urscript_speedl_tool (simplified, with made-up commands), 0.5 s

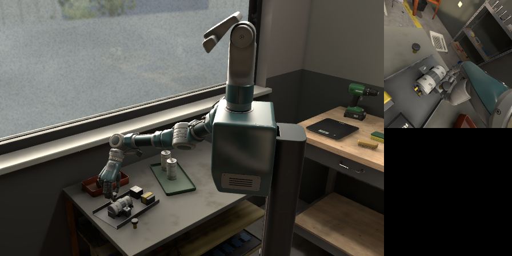R -327 901 1376, 0 100 1, -36 1 -93, 35, tips 15 22 125, 24 72 126, 7 72 126, -10 40 66, -21 39 60. Base. Camera 1800, 0 39 92, 100 -1 0

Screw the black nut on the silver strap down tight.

speedl(in_tool([0.001, -0.002, -0.001, 0.00, 0.01, 0.25]), a=5)
rq_move(222)
set_thumb([0.000, 0.020, 0.000])
set_index([0.000, -0.021, 0.000])
set_middle([0.000, -0.022, 0.000])
set_ring([0.000, 0.000, 0.000])
set_little([0.000, 0.000, 0.000])
set_base([0.000, 0.000, 0.000])
